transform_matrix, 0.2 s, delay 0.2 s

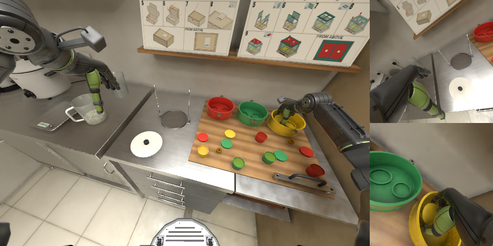R 603 -513 53, -1 0 -100, 96 -29 -1, 40, tips 15 9 124, 15 84 125, 6 44 71, -10 41 61, -22 41 55. L 433 228 317, 0 0 -100, -100 0 0, 96, tips 15 12 123, 21 -106 124, 4 -106 125, -13 -107 122, -28 -104 102. Base. Head 0 46. Camera 107 -4 541, 69 0 -72, 0 -100 0
right matrix: 0.292 0.956 -0.008 0.603 0.956 -0.292 0.002 -0.513 -0.001 -0.008 -1.000 0.053; gripper: 0.040; thumb: 0.015 0.009 0.124; index: 0.015 0.084 0.125; middle: 0.006 0.044 0.071; ring: -0.010 0.041 0.061; little: -0.022 0.041 0.055
left matrix: 0.001 -1.000 0.001 0.433 -1.000 -0.001 0.002 0.228 -0.002 -0.001 -1.000 0.317; gripper: 0.096; thumb: 0.015 0.012 0.123; index: 0.021 -0.106 0.124; middle: 0.004 -0.106 0.125; ring: -0.013 -0.107 0.122; little: -0.028 -0.104 0.102
base: 0.000 0.000 0.000
head: 0.000 0.800

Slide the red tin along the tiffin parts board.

right matrix: 0.283 0.959 0.000 0.604 0.959 -0.283 0.002 -0.507 0.002 -0.001 -1.000 0.090; middle: 0.006 0.044 0.073; ring: -0.010 0.041 0.064; little: -0.022 0.041 0.058
left matrix: 0.001 -1.000 0.000 0.433 -1.000 -0.001 0.002 0.228 -0.002 0.000 -1.000 0.317
